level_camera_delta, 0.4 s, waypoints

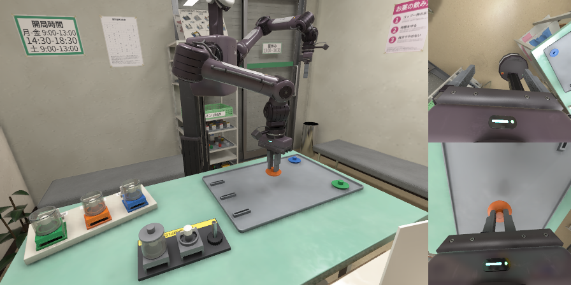R 201 358 677, 1 100 0, -60 1 80, 17. L 521 76 1240, 0 100 0, -38 0 -93, 110. Base. Camera 452, -2 35 94, 100 5 0

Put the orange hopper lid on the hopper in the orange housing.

R360484461500500500493 L500500500500500500500 B500500500
